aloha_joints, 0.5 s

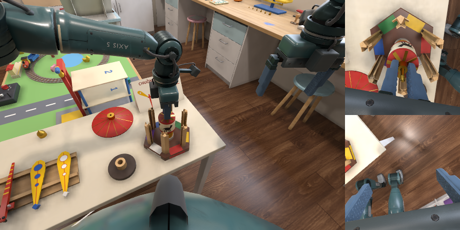R joints 107 61 -89 109 -77 101 -131, 419 -278 1013, 0 1 -100, 0 -100 -1, 110. L joints 105 10 -113 84 -72 73 -13, 473 12 882, -1 2 -100, -99 -17 1, 15. Torso joints 333. Base. Camera 109 -1 1261, 68 -1 -73, -2 -100 0
[1.827, 0.181, -1.976, 1.466, -1.261, 1.274, -0.221, 0.14, 1.859, 1.057, -1.558, 1.895, -1.347, 1.765, -2.279, 1.00, 0.333, 0.000, 0.000, 0.000]

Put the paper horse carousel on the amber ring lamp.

[1.774, 0.171, -2.004, 1.455, -1.302, 1.227, -0.213, 0.11, 1.859, 1.056, -1.558, 1.894, -1.347, 1.765, -2.280, 1.00, 0.333, 0.000, 0.000, 0.000]
